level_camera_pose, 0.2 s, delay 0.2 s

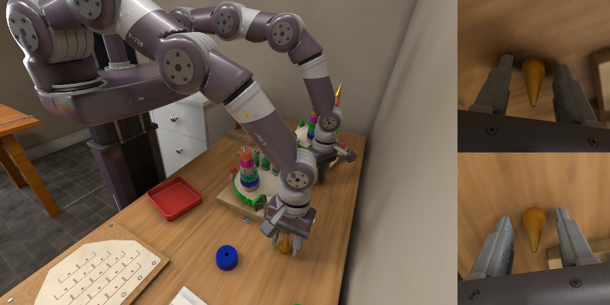R 127 461 329, 1 100 0, -83 0 55, 45. L 294 469 591, -1 100 0, -89 0 -46, 45. Base. Camera 1251, -1 51 86, 100 3 0
R532615332501600500417500555045 L573617398499600500411500454045 B500500500

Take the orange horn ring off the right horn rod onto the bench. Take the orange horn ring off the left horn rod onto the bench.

R531592333500600500420500560042 L573603398
